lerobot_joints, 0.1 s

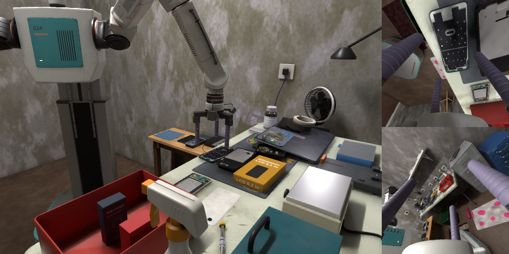R joints 123 109 59 103 -1 -62 118, 543 -477 387, 65 75 -7, 75 -66 -8, 116. L joints 127 26 -43 106 58 -33 -135, 362 619 54, 0 0 -100, 79 62 0, 114. Torso joints 737. Camera 1222 437 396, -95 10 -31, 11 99 1
{"right_j1.pos": 123.0, "right_j2.pos": 109.3, "right_j3.pos": 59.4, "right_j4.pos": 103.2, "right_j5.pos": -0.6, "right_j6.pos": -62.2, "right_j7.pos": 118.3, "right_grip.pos": 100, "left_j1.pos": 126.5, "left_j2.pos": 25.7, "left_j3.pos": -43.0, "left_j4.pos": 106.4, "left_j5.pos": 58.5, "left_j6.pos": -32.6, "left_j7.pos": -135.2, "left_grip.pos": 99, "t1.pos": 737.1}

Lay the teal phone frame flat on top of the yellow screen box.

{"right_j1.pos": 123.0, "right_j2.pos": 109.3, "right_j3.pos": 59.4, "right_j4.pos": 103.2, "right_j5.pos": -0.6, "right_j6.pos": -62.2, "right_j7.pos": 118.3, "right_grip.pos": 100, "left_j1.pos": 126.6, "left_j2.pos": 26.5, "left_j3.pos": -42.4, "left_j4.pos": 106.4, "left_j5.pos": 58.6, "left_j6.pos": -31.2, "left_j7.pos": -136.4, "left_grip.pos": 99, "t1.pos": 737.0}
